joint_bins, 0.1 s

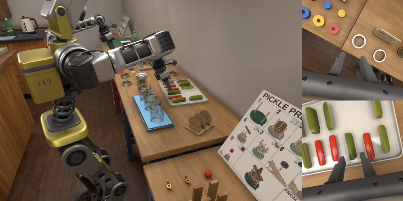R joints 100 5 -121 78 -97 65 99, 541 -28 913, 35 -14 -93, -38 -93 0, 36. L joints 73 87 -59 112 -92 89 24, 405 420 1062, 29 0 -96, 0 -100 0, 36. Torso joints 436. Base. Camera -88 -828 1413, 46 73 -50, 84 -55 -3

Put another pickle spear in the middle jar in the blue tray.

128 128 128 128 128 128 128 83 128 128 128 128 128 128 128 82 128 128 128 128
